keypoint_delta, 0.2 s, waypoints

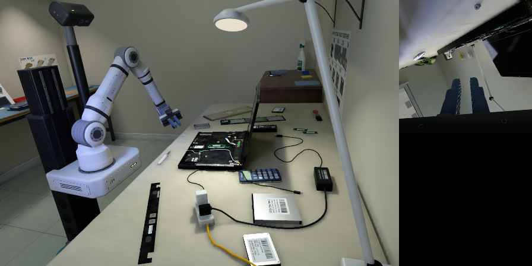R -153 422 1279, 41 14 -90, 89 -27 36, 14. Base. Camera 505, -3 35 94, 100 9 0

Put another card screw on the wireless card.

R475513493560486525552492543 B500500500
